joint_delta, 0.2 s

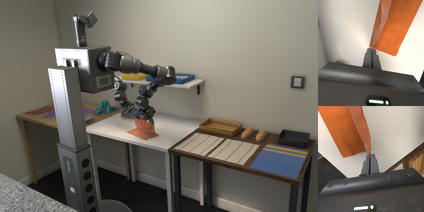R joints 71 27 -123 112 -52 -56 85, 434 -204 911, 42 -3 -91, 90 -12 42, 2. L joints 74 5 -126 98 -40 -43 74, 464 23 911, 39 -19 -90, -90 12 -42, 2. Torso joints 940. Base. Camera -1066 -1552 1645, 73 62 -29, 63 -77 -6

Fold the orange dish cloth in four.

R470487491502501434520498 L464516505514527431455499 T501 B500500500
